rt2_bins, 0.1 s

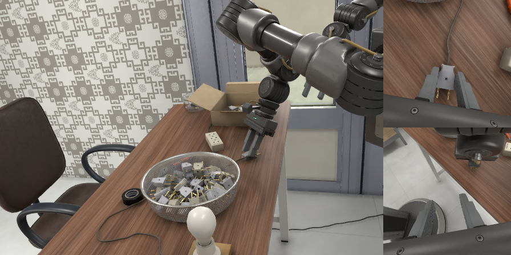R 412 62 924, -19 68 -71, 96 27 0, 43. L 469 282 779, 5 50 -87, 100 -9 1, 29. Camera -385 848 1335, 84 -37 -40, -46 -88 -14

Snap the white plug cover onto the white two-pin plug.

0 128 128 128 128 128 128 156 128 128 127 128 128 128 252
